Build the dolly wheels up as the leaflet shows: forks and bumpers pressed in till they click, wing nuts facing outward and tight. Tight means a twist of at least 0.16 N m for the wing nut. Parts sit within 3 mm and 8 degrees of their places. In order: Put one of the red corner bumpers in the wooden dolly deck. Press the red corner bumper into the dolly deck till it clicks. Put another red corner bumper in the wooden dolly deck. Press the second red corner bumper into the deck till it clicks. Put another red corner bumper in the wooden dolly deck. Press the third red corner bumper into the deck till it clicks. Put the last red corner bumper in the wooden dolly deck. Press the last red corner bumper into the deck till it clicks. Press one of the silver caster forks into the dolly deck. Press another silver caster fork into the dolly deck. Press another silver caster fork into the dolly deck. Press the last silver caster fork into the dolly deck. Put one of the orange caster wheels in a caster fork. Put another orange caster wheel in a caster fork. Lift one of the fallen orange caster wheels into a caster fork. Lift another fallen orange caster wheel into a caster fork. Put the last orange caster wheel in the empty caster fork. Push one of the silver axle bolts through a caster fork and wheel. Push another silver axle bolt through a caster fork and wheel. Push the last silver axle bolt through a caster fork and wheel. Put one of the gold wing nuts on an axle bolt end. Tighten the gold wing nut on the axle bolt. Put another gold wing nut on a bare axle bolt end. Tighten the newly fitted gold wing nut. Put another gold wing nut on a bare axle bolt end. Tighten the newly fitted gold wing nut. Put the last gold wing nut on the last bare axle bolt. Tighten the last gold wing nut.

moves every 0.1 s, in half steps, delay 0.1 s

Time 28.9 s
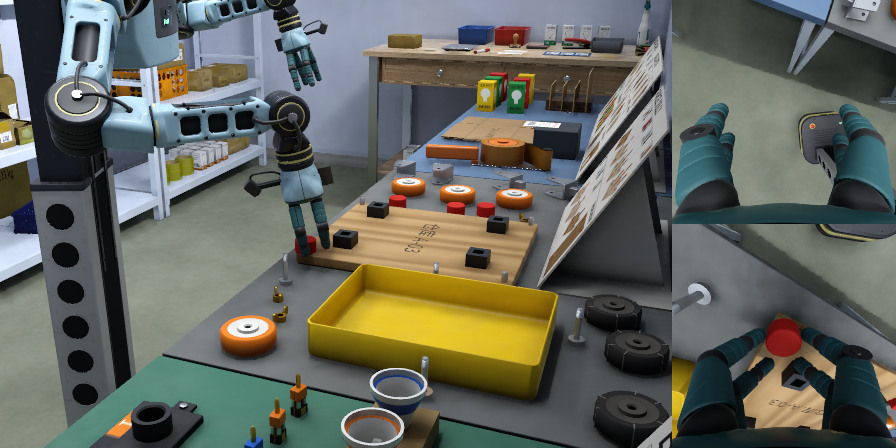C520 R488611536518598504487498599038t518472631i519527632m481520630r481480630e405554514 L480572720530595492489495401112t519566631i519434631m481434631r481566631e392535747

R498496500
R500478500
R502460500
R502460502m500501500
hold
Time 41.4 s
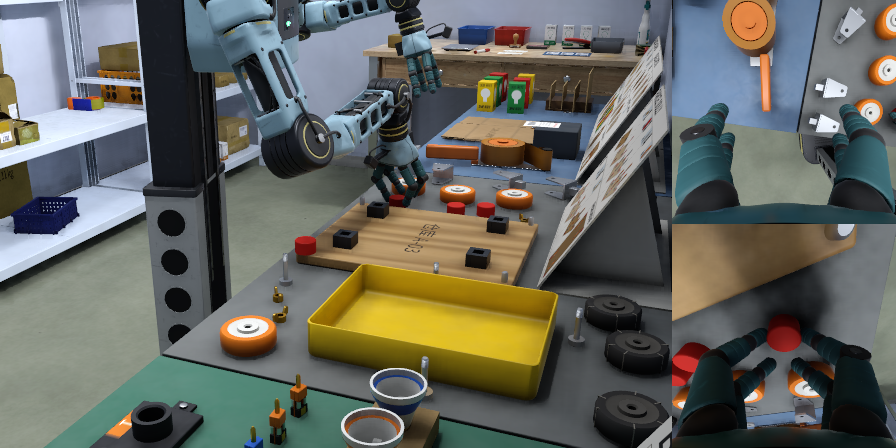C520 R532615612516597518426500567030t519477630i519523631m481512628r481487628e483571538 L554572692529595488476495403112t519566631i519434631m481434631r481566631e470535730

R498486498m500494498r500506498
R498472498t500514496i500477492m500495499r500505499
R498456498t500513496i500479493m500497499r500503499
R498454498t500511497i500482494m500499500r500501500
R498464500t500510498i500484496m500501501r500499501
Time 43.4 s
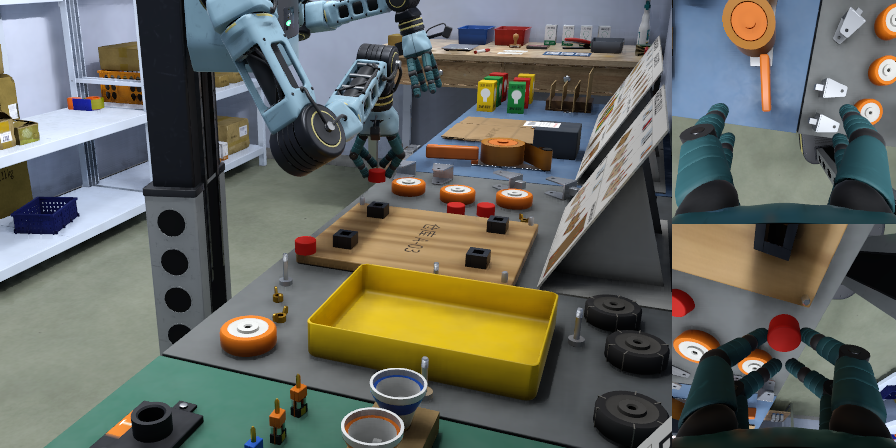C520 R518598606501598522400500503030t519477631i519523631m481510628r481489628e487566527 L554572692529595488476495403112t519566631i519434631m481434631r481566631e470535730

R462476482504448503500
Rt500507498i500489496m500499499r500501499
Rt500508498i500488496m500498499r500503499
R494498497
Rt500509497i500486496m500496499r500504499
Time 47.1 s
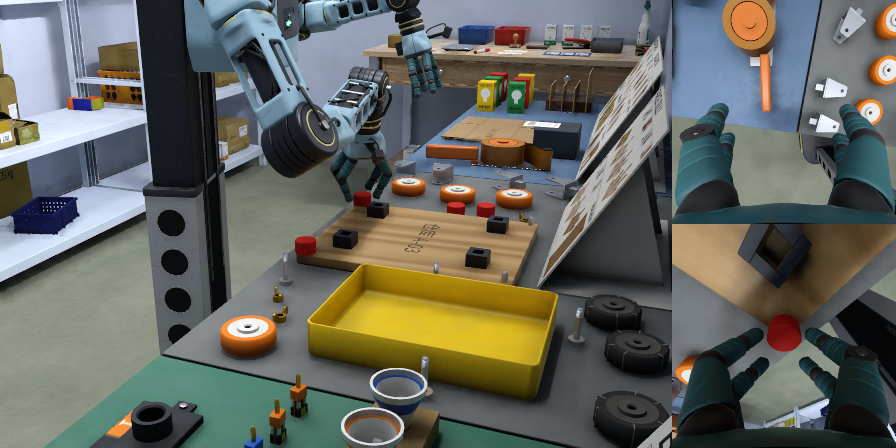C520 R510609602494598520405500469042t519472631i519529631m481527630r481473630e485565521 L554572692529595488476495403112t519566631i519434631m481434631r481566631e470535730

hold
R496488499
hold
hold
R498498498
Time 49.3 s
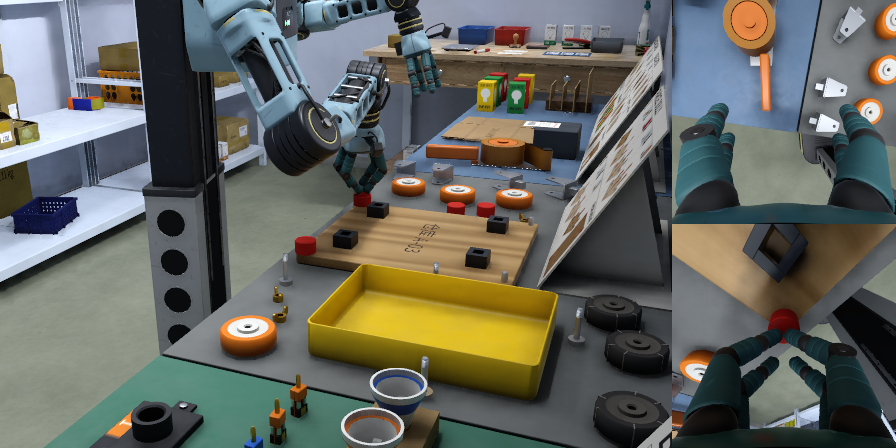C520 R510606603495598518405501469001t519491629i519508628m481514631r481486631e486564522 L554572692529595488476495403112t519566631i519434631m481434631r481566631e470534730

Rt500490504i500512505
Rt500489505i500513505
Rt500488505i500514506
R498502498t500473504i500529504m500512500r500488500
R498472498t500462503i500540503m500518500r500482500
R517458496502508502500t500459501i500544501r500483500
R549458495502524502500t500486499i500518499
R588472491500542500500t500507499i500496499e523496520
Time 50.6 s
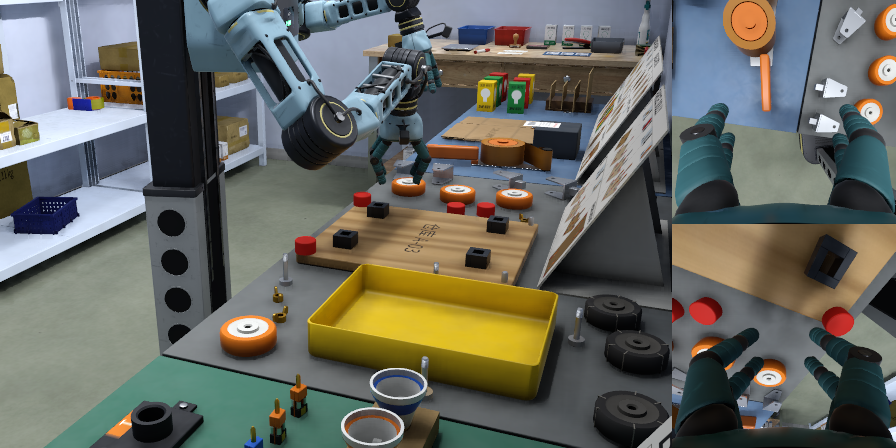C520 R536601601501598518400500510050t519467631i519533631m481532631r481468631e494562529 L554572692529595488476495403112t519566631i519434631m481434631r481566631e470535730

R660496484505578495500
R660494484507578495500
R646496486507570495500
R619496488507558495500
R582496490505540495500
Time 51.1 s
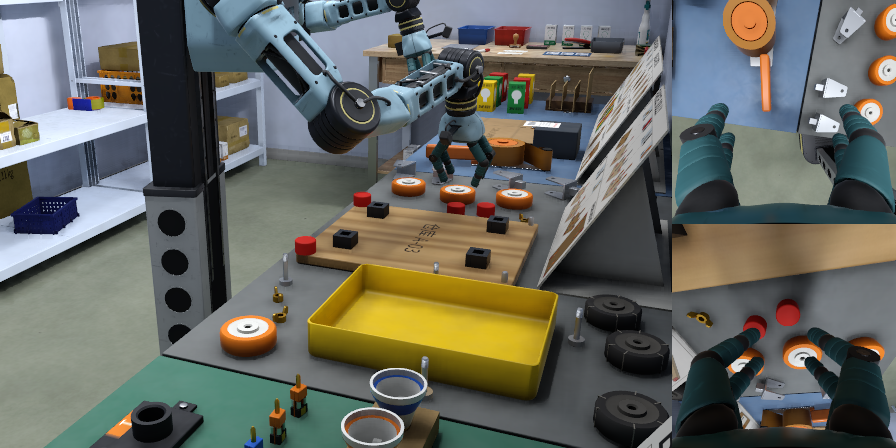C520 R564600598511598518415499553048t519468631i519532631m481532631r481468631e502559537 L554572692529595488476495403112t519566631i519434631m481434631r481566631e470535730

R546496493503524496500
hold
hold
hold
hold
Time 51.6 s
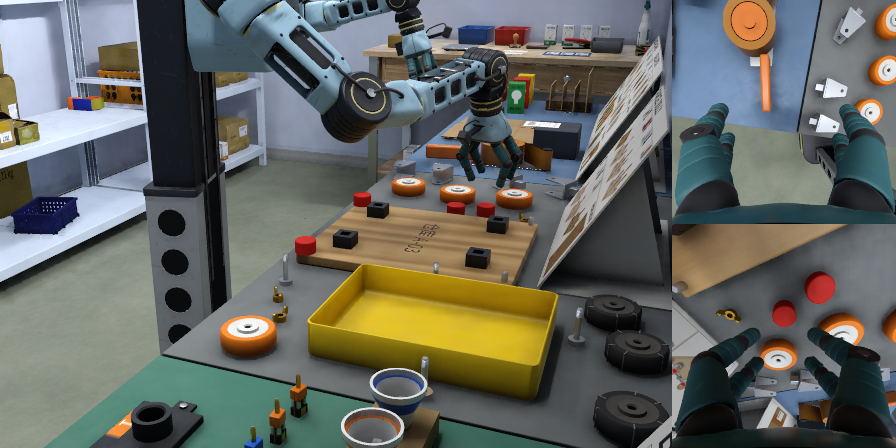C520 R575600597515597518426499567048t519468631i519532631m481532631r481468631e506556541 L554572692529595488476495403112t519566631i519434631m481434631r481566631e470535730

hold
hold
R501532504500500498500
R504562511501500496500
R506580511
R505576509
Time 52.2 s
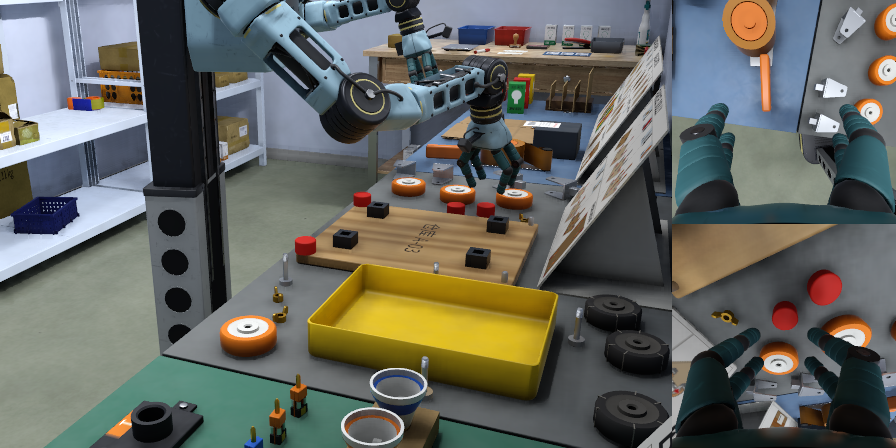C520 R576607599516597518426500567048t519468631i519532631m481532631r481468631e505557543 L554572692529595488476495403112t519566631i519434631m481434631r481566631e470535730

R501558504
R500538502
R498520500
hold
hold
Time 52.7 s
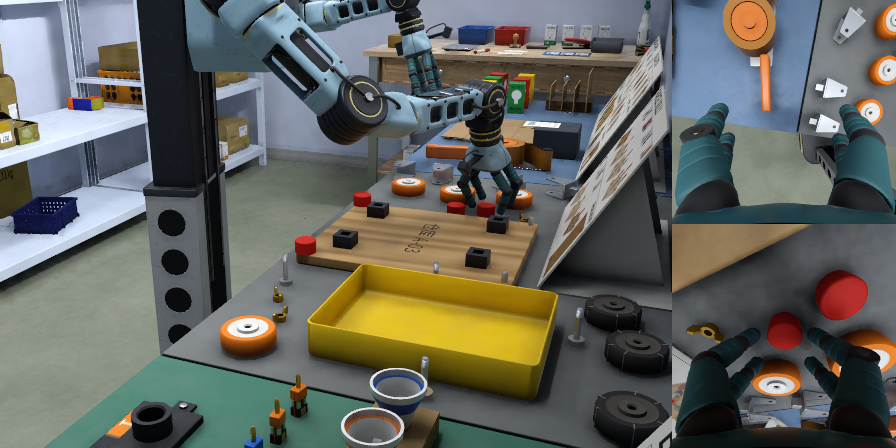C520 R576615599517597518426501567048t519468631i519532631m481532631r481468631e505558545 L554572692529595488476495403112t519566631i519434631m481434631r481566631e470535730

R498500500
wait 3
Rt500506500i500494500m500494500r500506500
Rt500502500i500498500m500498500r500503500
Rt500507498i500490498m500490498r500511498
Rt500506500i500495500m500495500r500506500
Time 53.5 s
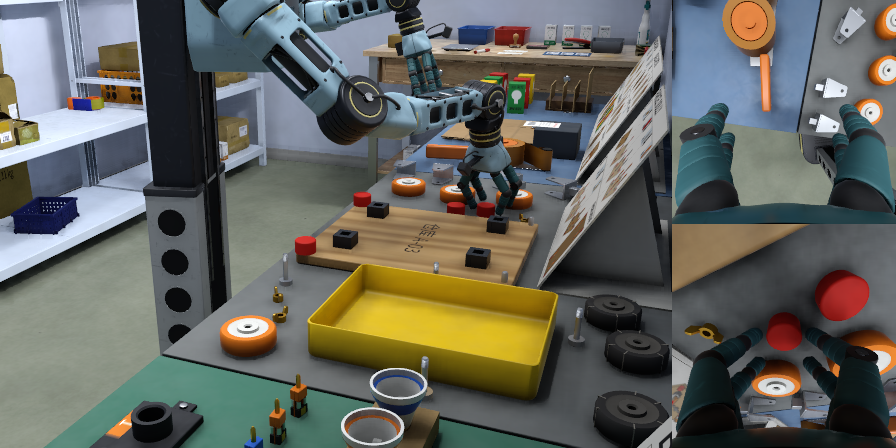C520 R576615599517597518426501567042t519471631i519530631m481529631r481471631e504558545 L554572692529595488476495403112t519566631i519434631m481434631r481566631e470535730

Rt500505500i500495500m500495500r500505500
Rt500504501i500496501m500496501r500504501
Rt500499500i500499500r500503500
Rt500506499i500492498m500492498r500508498
Rt500511496i500483494m500485494r500516494
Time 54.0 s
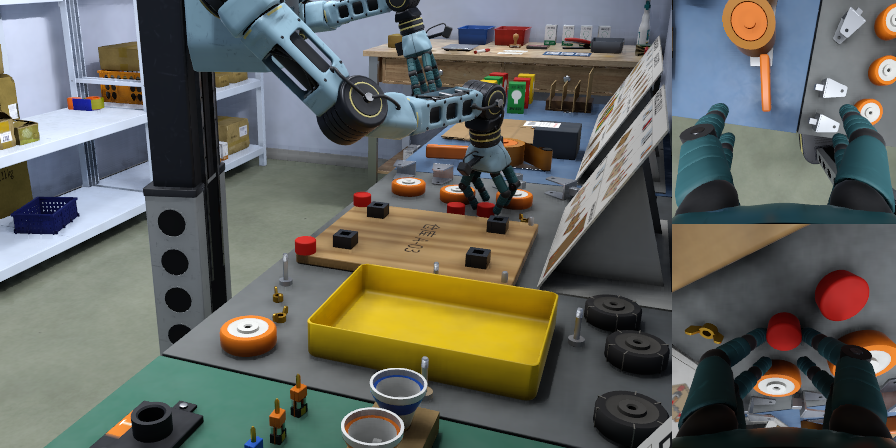C520 R576615599517597518426501567033t519475631i519525631m481522631r481479631e504558545 L554572692529595488476495403112t519566631i519434631m481434631r481566631e470535730

Rt500516494i500477491m500480491r500521491
Rt500514495i500479492m500484493r500516493
R498490498t500515496i500477492m500489496r500511496
R498480498t500513497i500479493m500495499r500505499
R498462498t500512497i500480494m500497500r500503499
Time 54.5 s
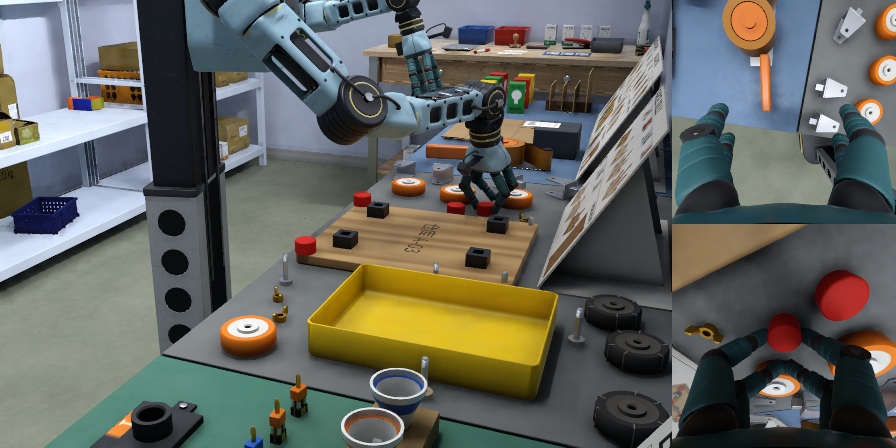C520 R576615599517597518426501567027t519479630i519522630m481507625r481494625e504558545 L554572692529595488476495403112t519566631i519434631m481434631r481566631e470535730

R496450499t500510497i500484495m500500501r500501500
R496458497t500507498i500488496m500503501r500497501
Rt500505499i500491498m500506502r500494502
R498488498t500503499i500493498m500507502r500492502
Rt500502500i500495499m500508503r500492503
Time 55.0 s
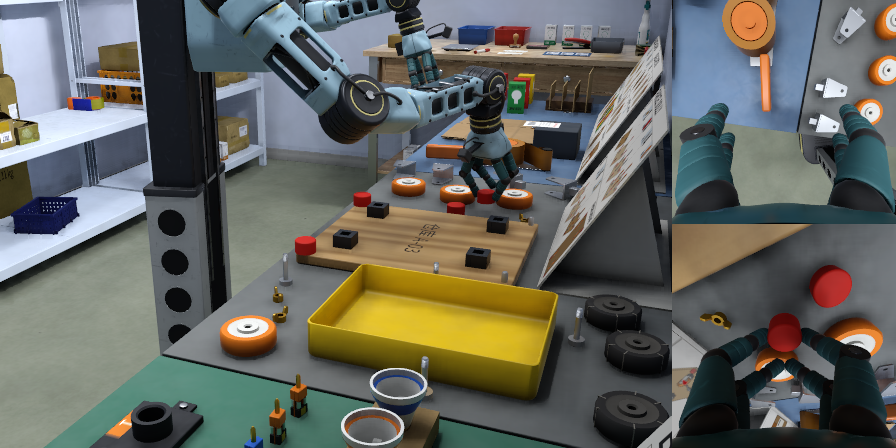C520 R576608599517597518426501567028t519479631i519523631m481509627r481492627e505557544 L554572692529595488476495403112t519566631i519434631m481434631r481566631e470535730

Ri500495499m500506502r500493502
Rt500505499i500493498m500502501r500498501
R501498494500502500500t500508498i500489497m500496499r500504499
R510486471500510500500i500488497m500494498r500506498
R525474443500518500500m500495498
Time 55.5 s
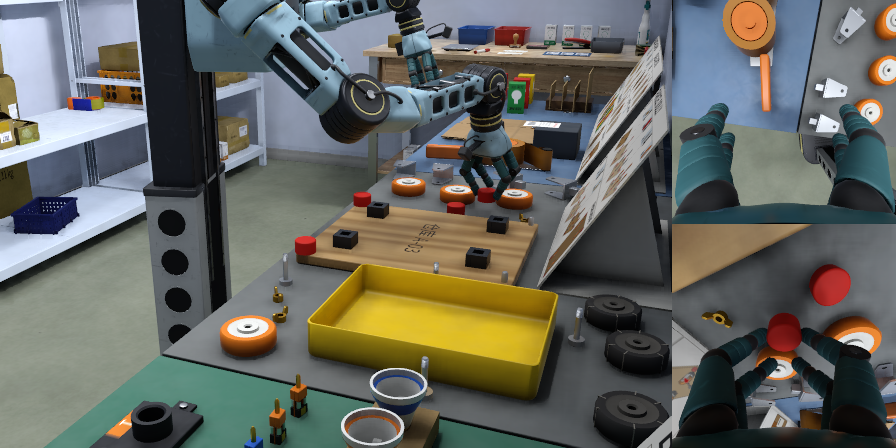C520 R576607599517597518426501567029t519478631i519523631m481516630r481485629e505557544 L554572692529595488476495403112t519566631i519434631m481434631r481566631e470535730

R541460413500528500500t500506498i500490497m500499499r500501499
R551450392500534500500t500504499i500493498m500503501r500497501
R557446379500538500500t500503499i500494499m500505502r500495502
R557444377500538498500i500495499m500506502r500495502
R550452394498534498500i500494499m500503501r500497501
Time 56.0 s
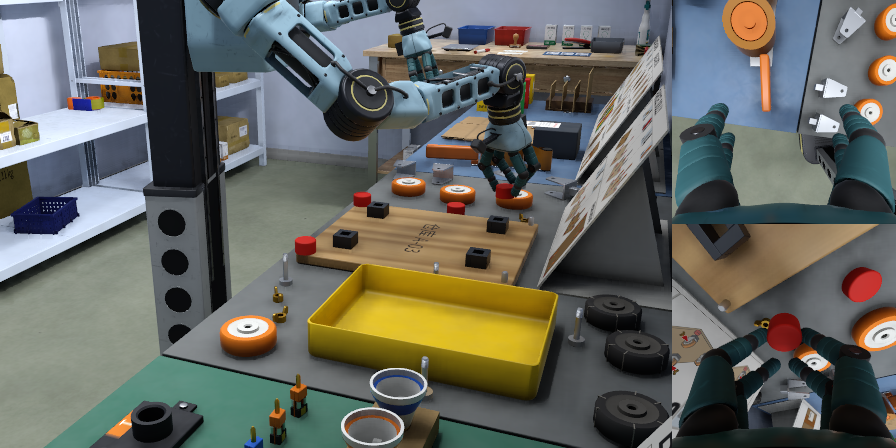C520 R584601584520597515439500579029t519478631i519523631m481514629r481487629e507554537 L554572692529595488476495403112t519566631i519434631m481434631r481566631e470535730

R539460417498528498500t500505499i500492498m500499500r500501500
R524474449t500507499i500489497m500496499r500504499
Rt500508498i500487496m500494498r500506498
Rt500507498i500488496m500496498r500504498
Rt500505499i500491498m500501500r500499500
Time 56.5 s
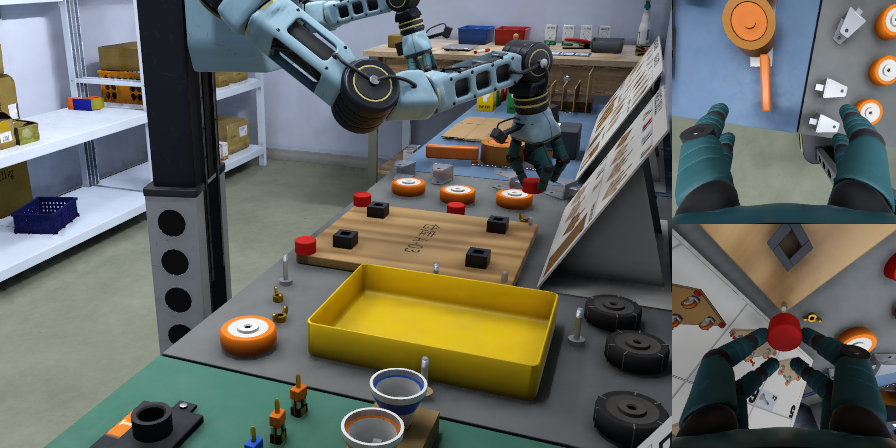C520 R592594569522597511453501588028t519479631i519523631m481514629r481488629e509550533 L554572692529595488476495403112t519566631i519434631m481434631r481566631e470535730

Rt500503499i500493498m500504501r500496501
Ri500495499m500506502r500494502
Rt500502499i500496499m500505502r500495502
Rm500503501
Rt500506498i500491497m500498499r500502499
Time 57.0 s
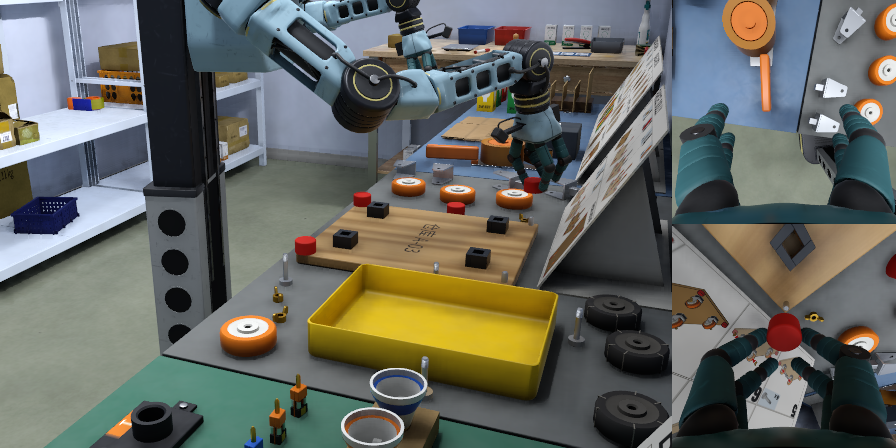C520 R592594569523597510453502588029t519478631i519523631m481516630r481485629e509550533 L554572692529595488476495403112t519566631i519434631m481434631r481566631e470535730

Rt500509498i500487496m500493497r500507497
Rt500510497i500484495m500490496r500510496
Rt500511497i500483495m500490497r500509497
R498504498t500509498i500485496m500496499r500504499
R498530500501500504500t500507498i500488497m500502501r500499501
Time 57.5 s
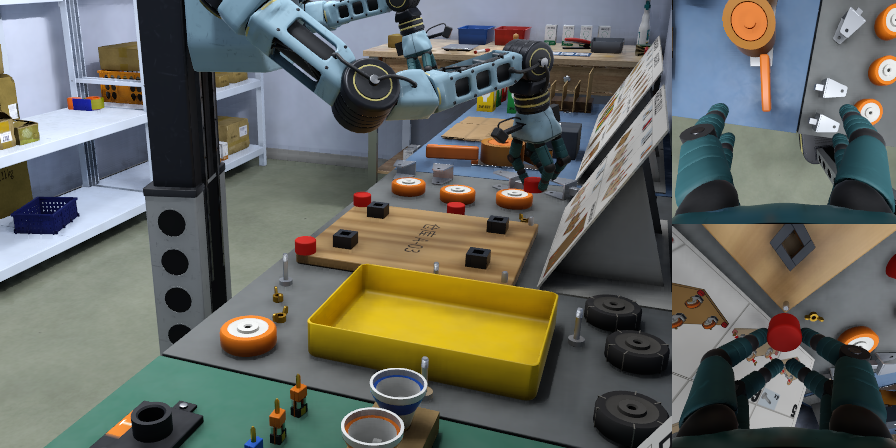C520 R592594569523597510453502588027t519479631i519522631m481508627r481493627e509550533 L554572692529595488476495403112t519566631i519434631m481434631r481566631e470535730

R498560502501500506500t500505499i500491498m500506502r500495502
R498574502t500504499i500493498m500507502r500493502
R498570500499500504500t500502499i500495498m500507502r500493502
R498558500500500502500t500502500i500496499m500506502r500494502
R496548499i500495498
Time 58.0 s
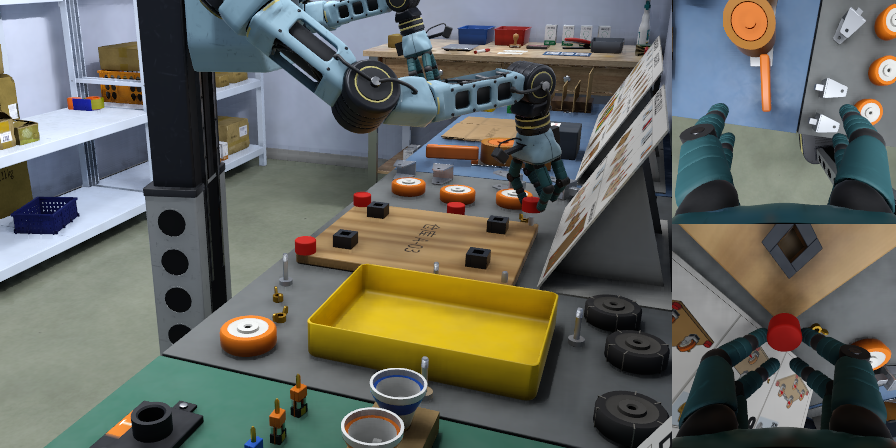C520 R592604569519598511453500588029t519478631i519523631m481515629r481487629e509551536 L554572692529595488476495403112t519566631i519434631m481434631r481566631e470535730

R496532499t500506498i500490497m500498499r500502499
Rt500510497i500485496m500491497r500508497
Ri500486496m500492497
Ri500486496m500493498
Ri500487496m500498499r500502499
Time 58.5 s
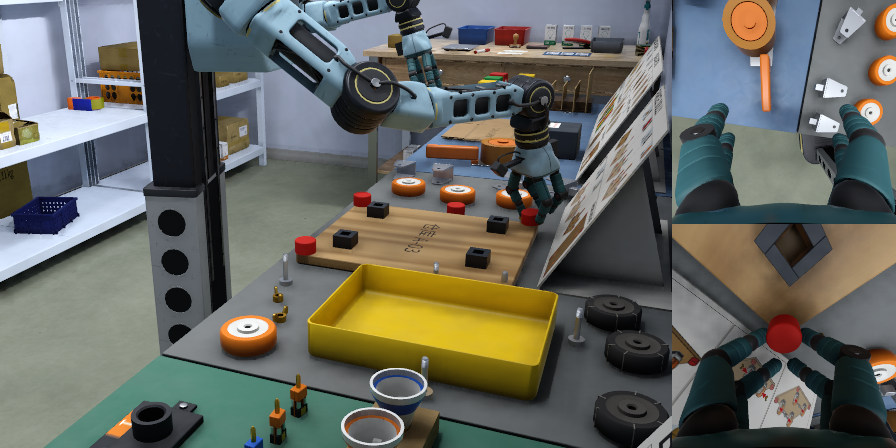C520 R592609569519598511453500588028t519478631i519522631m481510628r481491627e509551537 L554572692529595488476495403112t519566631i519434631m481434631r481566631e470535730

Rt500507498i500489497m500502501r500498501
Rt500505499i500492498
Rt500502499i500497499m500501500r500499500
Rt500499500i500501500
Rt500497500i500503500m500502500r500498500
Rt500495500i500505500m500504500r500496500
Rt500493500i500508500m500513502r500486502
R498498498t500495500i500506500m500514503r500485503
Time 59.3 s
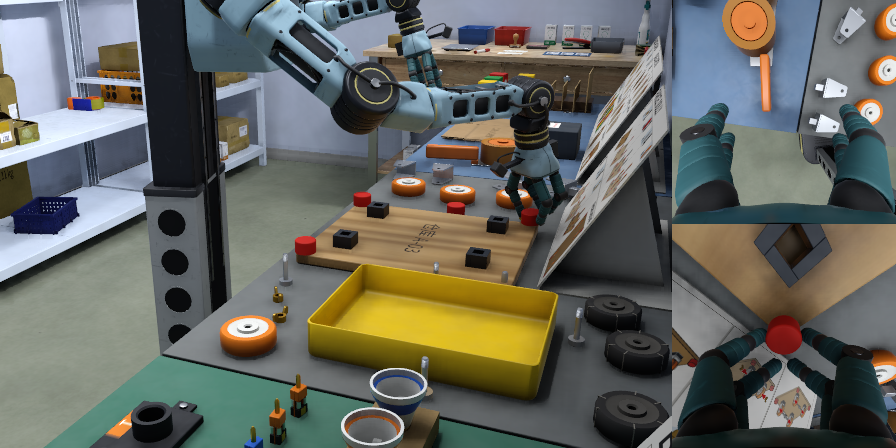C520 R592610569519598510453500588034t519475631i519525631m481512628r481489627e509551537 L554572692529595488476495403112t519566631i519434631m481434631r481566631e470535730

Rt500499500i500501500m500513503r500486503
R498496498r500491502
R498480500m500505501
R498466500
R496466499
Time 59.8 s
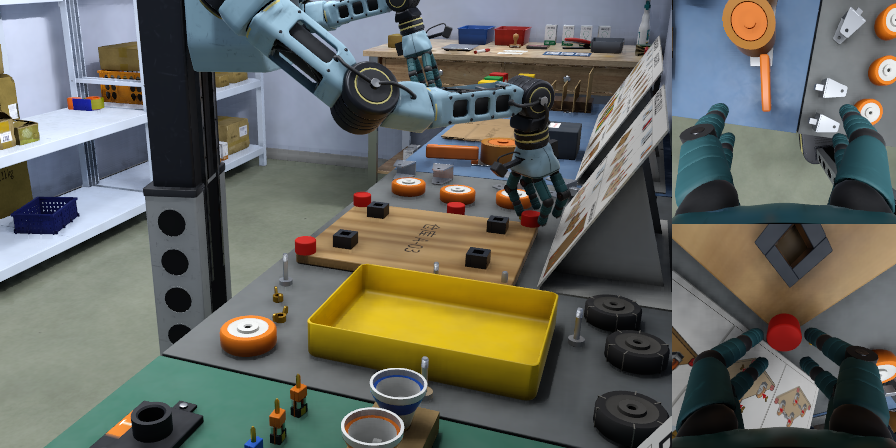C520 R592609569519598511453500588041t519471631i519529631m481527631r481473631e509551537 L554572692529595488476495403112t519566631i519434631m481434631r481566631e470535730

Rr500499500
Rm500501500
hold
hold
Rt500506500i500495500m500494500r500505500
Rt500512500i500489500m500488500r500511500
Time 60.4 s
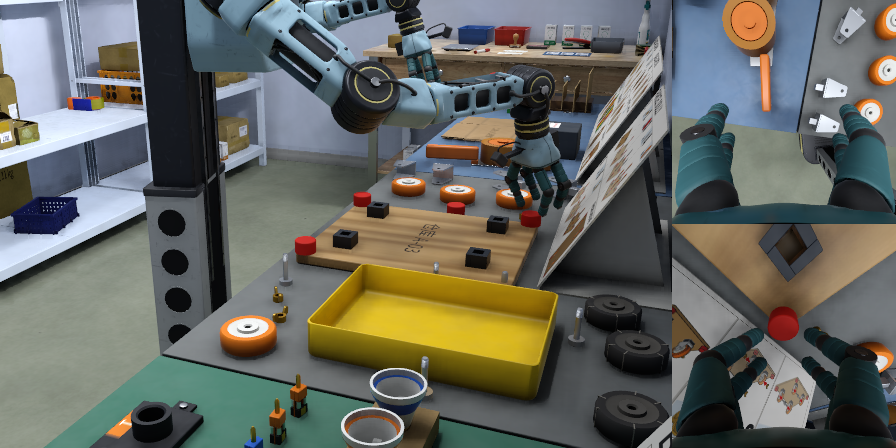C520 R592605569519598511453500588041t519472631i519529631m481528631r481472631e509551536 L554572692529595488476495403112t519566631i519434631m481434631r481566631e470535730

Rt500512500i500489500r500511500
Rt500507500i500489500m500490500r500511500
Rt500507497i500488496m500488496r500512496
Rt500503500i500497500m500497500r500503500
Rt500509497i500488495m500487495r500512495
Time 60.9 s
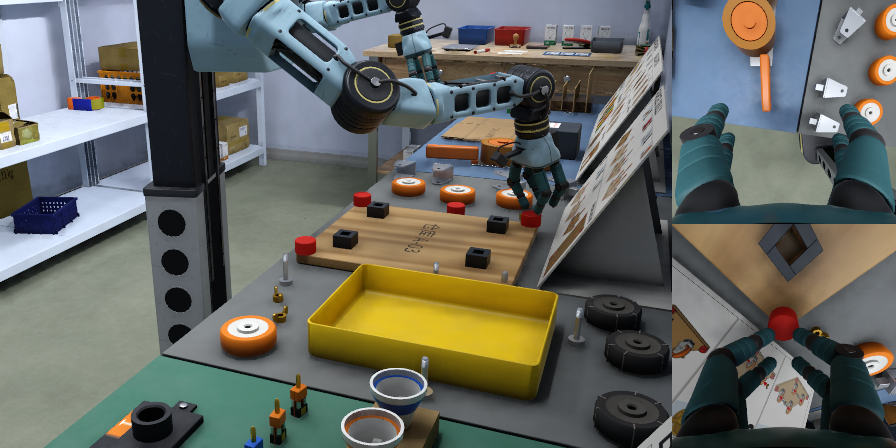C520 R592605569519598511453500588015t519484631i519515630m481515631r481485630e509551536 L554572692529595488476495403112t519566631i519434631m481434631r481566631e470535730

Rt500517493i500476488m500476487r500524488
Rt500502499i500495499m500495499r500505499
Rt500494503i500508504m500508504r500492504
R498500498m500509504
R498506498
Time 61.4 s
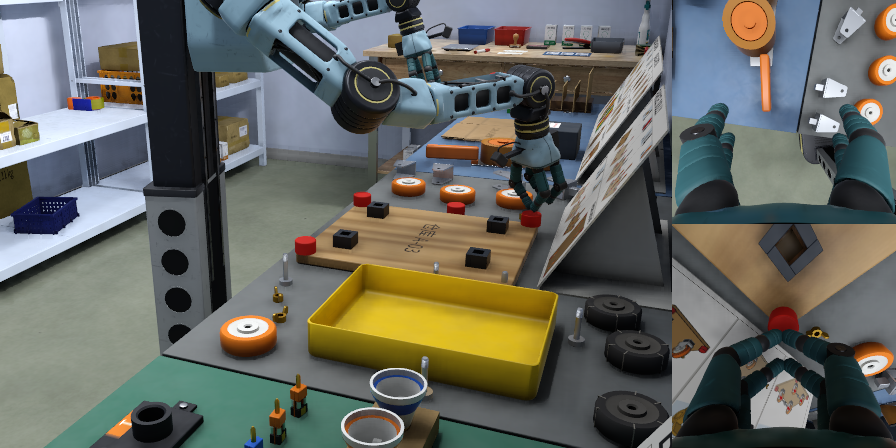C520 R592605569519598511453500588000t519490629i519506628m481507628r481492628e509551536 L554572692529595488476495403112t519566631i519434631m481434631r481566631e470535730

R500514500r500497501
R500520500
R498526500
Rt500499501
Ri500502502
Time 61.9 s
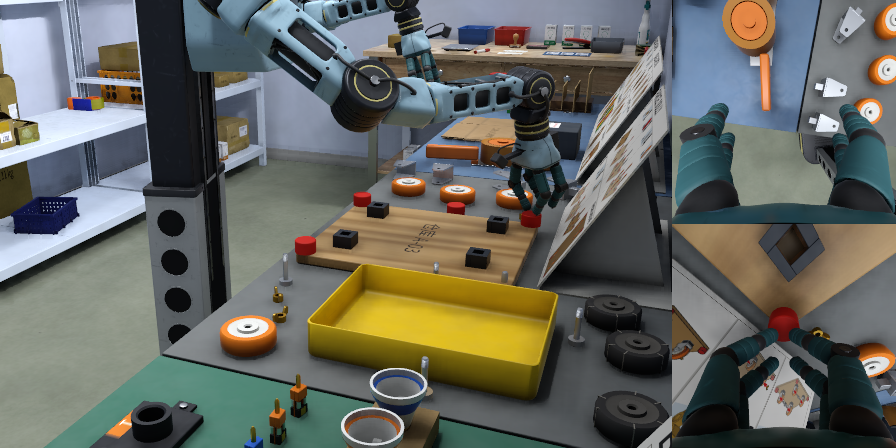C520 R592606569519598510453500588010t519487630i519513630m481514631r481486631e510551537 L554572692529595488476495403112t519566631i519434631m481434631r481566631e470535730

Rt500499501
Ri500503502
hold
Ri500504502
R498518498t500491501i500511502m500507500r500493500
R498492498t500477501i500526502m500518500r500482500
R494464501502498500500t500474501i500530501
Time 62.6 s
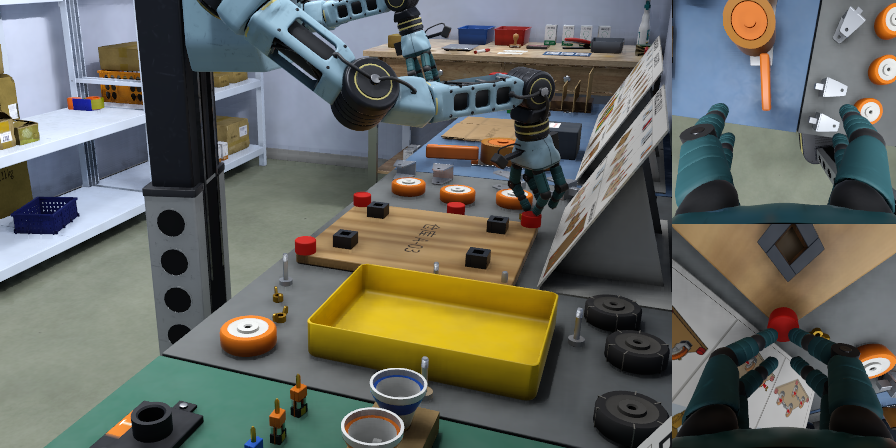C520 R592606570519598510453500588010t518486630i519512629m481517631r481484631e510550537 L554572692529595488476495403112t519566631i519434631m481434631r481566631e470534730

R472458522502484498500t500475501r500487500
R442460552502466498500t500495500i500506500e476524486
R405478581502444500500t500504500i500496500e465536491
R382488602502430500500t500507500i500493500
R372494614502422500500
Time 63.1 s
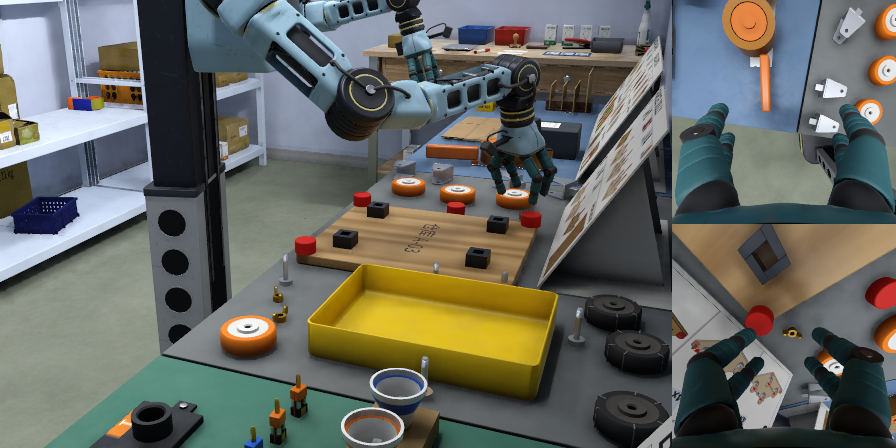C520 R581600580517597515434500575053t518466631i519535632m481532631r481468631e505555534 L554572692529595488476495403112t519566631i519434631m481434631r481566631e470535730

R369498616502420498500
R386498600502430498500
R407498579504446499500
R440498550504466501500
hold
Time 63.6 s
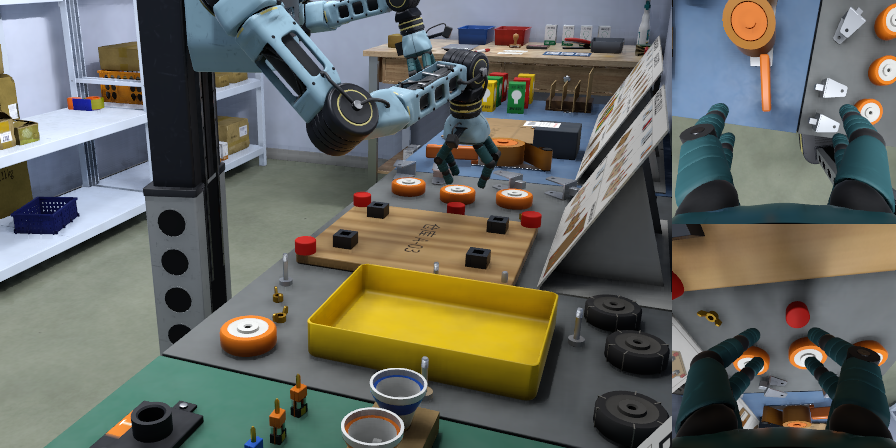C520 R562600597511597521410501543049t518467631i519533631m481532631r481468631e500559534 L554572692529595488476495403112t519566631i519434631m481434631r481566631e470535730

R486498510502492502500
hold
hold
hold
hold
R498532502
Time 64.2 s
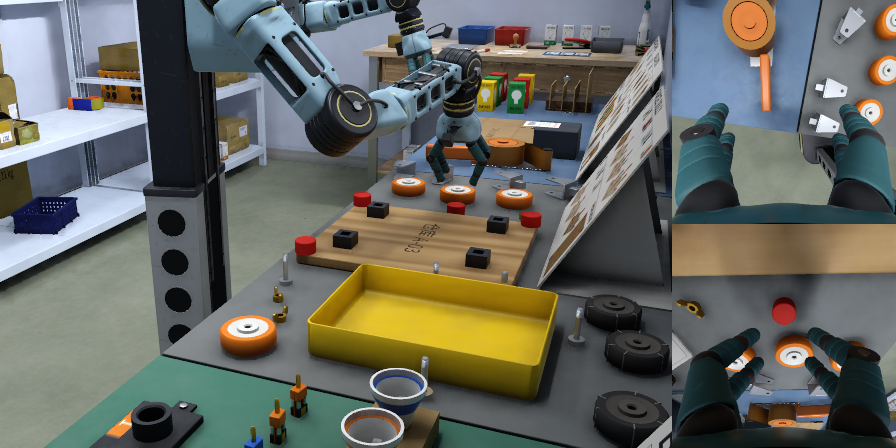C520 R559600599509597522408499539049t518467631i519533631m481532631r481468631e500560535 L554572692529595488476495403112t519566631i519434631m481434631r481566631e470535730

R497562506500498498500
R497580508
R499576506
R499558504
R498538500
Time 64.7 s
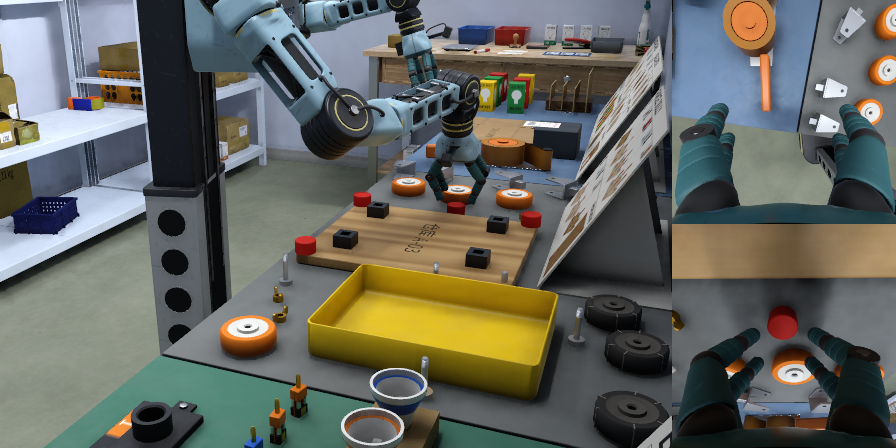C520 R560611601509597523407500538049t518467631i519533631m481532631r481468631e498562536 L554572692529595488476495403112t519566631i519434631m481434631r481566631e470535730

R498520500
hold
hold
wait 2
Rt500512500i500488500m500489500r500511500
Rt500504499i500494499m500494499r500506499
